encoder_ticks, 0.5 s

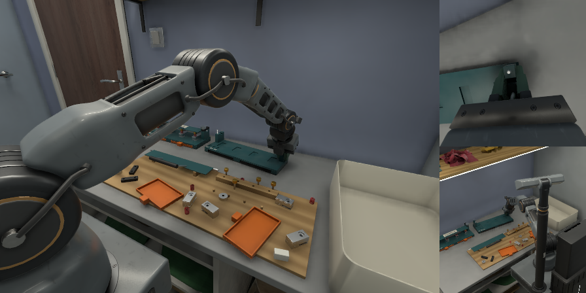R joints 18 61 59 9 30 -16, 726 -196 43, 50 -7 -86, -15 -99 0, 16. Torso joints 438. Base. Camera 11 -287 377, 81 42 -41, 46 -89 1
2249,2742,2720,2153,2391,1867,16,438,0,0,2048

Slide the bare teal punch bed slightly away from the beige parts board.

2247,2824,2564,2167,2475,1831,6,439,0,0,2048
